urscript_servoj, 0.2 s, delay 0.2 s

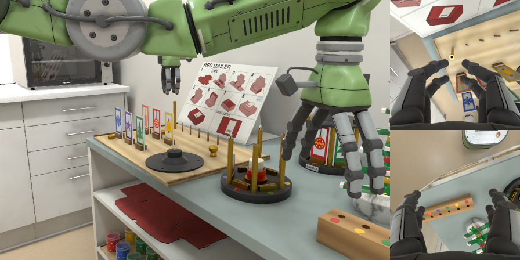R joints 18 -16 82 41 129 136 21, 485 -330 176, 0 0 -100, 0 100 0, 126, tips 18 -74 147, 18 74 147, -18 74 147, -18 -74 147. L joints 43 31 46 18 40 -118 85, 498 581 166, 0 -1 -100, -3 -100 1, 24, tips 19 20 147, 18 -20 146, -18 -20 146, -18 20 146. Torso joints 826. Base. Camera 145 -712 353, 32 91 -25, 94 -33 1
servoj([0.3200, -0.2836, 1.4367, 0.7090, 2.2547, 2.3685, 0.3634]) # right
rq_move(0) # right
set_thumb([0.018, -0.074, 0.147]) # right
set_index([0.018, 0.074, 0.147]) # right
set_middle([-0.018, 0.074, 0.147]) # right
set_ring([-0.018, -0.074, 0.147]) # right
servoj([0.7466, 0.5483, 0.8025, 0.3126, 0.6978, -2.0543, 1.4861]) # left
rq_move(207) # left
set_thumb([0.019, 0.020, 0.147]) # left
set_index([0.018, -0.020, 0.146]) # left
set_middle([-0.018, -0.020, 0.146]) # left
set_ring([-0.018, 0.020, 0.146]) # left
set_torso([0.826])
set_base([0.000, 0.000, 0.0000])

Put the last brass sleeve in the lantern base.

servoj([0.3198, -0.2835, 1.4368, 0.7085, 2.2538, 2.3685, 0.3634]) # right
servoj([0.7576, 0.6015, 0.6309, 0.3266, 0.6077, -1.8899, 1.3886]) # left
rq_move(206) # left
set_thumb([0.019, 0.021, 0.147]) # left
set_middle([-0.018, -0.019, 0.146]) # left
